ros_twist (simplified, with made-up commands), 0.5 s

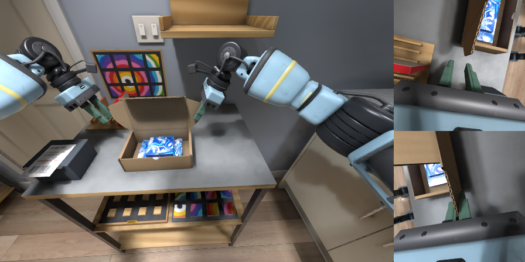R 645 -78 918, 5 45 -89, 100 -10 0, 2. L 679 231 924, -6 -44 -89, -99 11 1, 24. Base. Camera 235 -13 1195, 76 -12 -64, -15 -99 0

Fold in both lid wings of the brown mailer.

right_twist: {linear: {x: 0.000, y: 0.000, z: 0.000}, angular: {x: 0.00, y: 0.00, z: 0.00}}
right_gripper: {position: 0.000}
left_twist: {linear: {x: -0.013, y: -0.048, z: -0.007}, angular: {x: 0.00, y: -0.02, z: 0.02}}
left_gripper: {position: 0.024}
cmd_vel: {linear: {x: 0.000, y: 0.000}, angular: {z: 0.000}}
